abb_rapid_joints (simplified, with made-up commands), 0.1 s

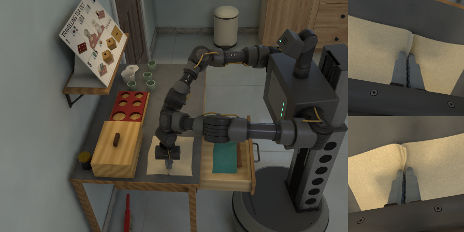R joints 102 -2 -123 66 -63 24 80, 610 -62 773, 0 0 -100, -99 17 0, 2. L joints 101 -1 -124 59 -65 26 52, 638 96 773, 1 0 -100, 99 -17 1, 2. Torso joints 585. Base. Camera 638 1167 2083, -3 -73 -68, -99 10 -6
T_ROB_R: MoveAbsJ [102.2,-1.9,-123.4,66.0,-63.1,24.4,80.0], v10, fine, tool0;
T_ROB_R: g_MoveTo 2.4;
T_ROB_L: MoveAbsJ [100.8,-0.5,-124.3,58.7,-64.9,26.3,52.2], v10, fine, tool0;
T_ROB_L: g_MoveTo 2.3;
Set_torso [585.3];
Set_base [0.0,0.0,0.0];

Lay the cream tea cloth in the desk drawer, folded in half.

T_ROB_R: MoveAbsJ [102.7,-1.8,-123.2,66.3,-63.4,24.5,80.1], v20, fine, tool0;
T_ROB_R: g_MoveTo 5.1;
T_ROB_L: MoveAbsJ [101.2,-0.5,-124.2,58.9,-65.3,26.7,52.1], v20, fine, tool0;
T_ROB_L: g_MoveTo 4.0;
Set_base [-0.1,0.0,0.0];
